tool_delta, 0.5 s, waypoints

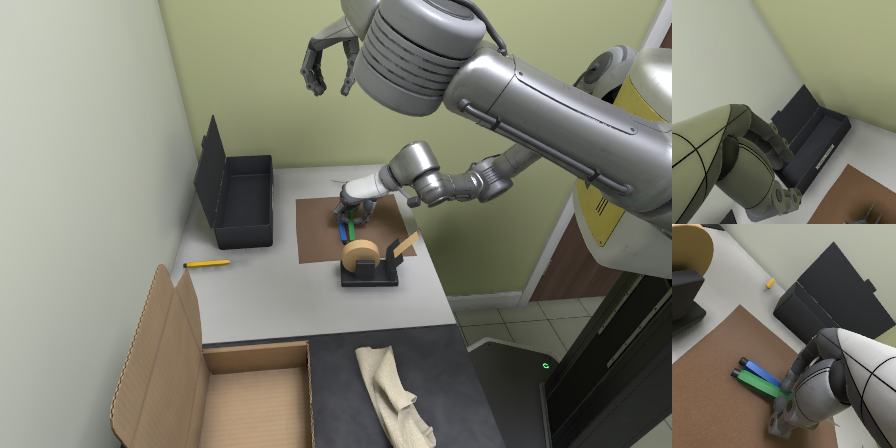R 46 642 767, -16 98 15, -99 -16 -4, 0, tips 18 40 122, 19 63 124, 7 48 68, -11 47 60. L -2 304 787, 0 100 0, 96 0 -27, 32, tips 15 -27 134, 25 -75 135, 6 -75 135, -11 -75 131. Base. Camera 1464, 1 65 76, 100 -1 0

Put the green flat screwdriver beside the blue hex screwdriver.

R500499504500499500500t500503499i501497499m500499503r500499503 L500500500500500500500t500501500i500500500m500500500r500500500 B500500500
